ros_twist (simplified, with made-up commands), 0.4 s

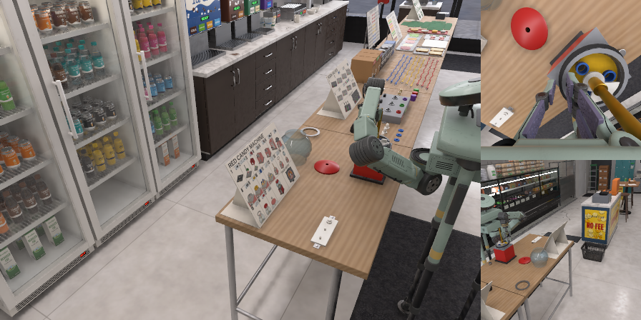R 492 -102 210, 1 2 -100, -71 -71 -2, 19. Base. Camera 259 1406 998, 43 -73 -53, -87 -50 -3

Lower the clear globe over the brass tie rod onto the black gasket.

twist: {linear: {x: -0.011, y: -0.005, z: 0.005}, angular: {x: -0.28, y: 0.26, z: 0.11}}
gripper: {position: 0.019}
cmd_vel: {linear: {x: 0.000, y: 0.000}, angular: {z: 0.000}}
